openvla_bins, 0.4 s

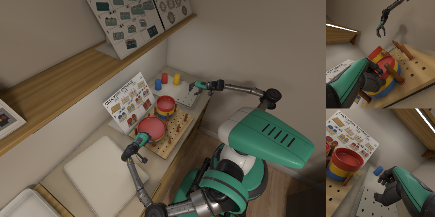R 231 -129 1197, -35 44 82, -76 -65 3, 32, tips 15 23 124, 21 70 125, 4 70 125, -12 70 122, -27 73 109. L -103 213 1050, 19 20 96, -47 88 -9, 1, tips 18 -40 124, 22 -59 126, 2 -52 125, -13 -51 122, -27 -51 109. Base. Camera 1895, 4 -65 -75

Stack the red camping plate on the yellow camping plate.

128 128 128 128 128 128 85 128 128 128 128 128 128 128 128 128 128 128 128 128 128 128 129 119 115 127 127 127 30 128 133 128 128 123 128 128 121 128 128 122 128 128 122 128 128 128 128
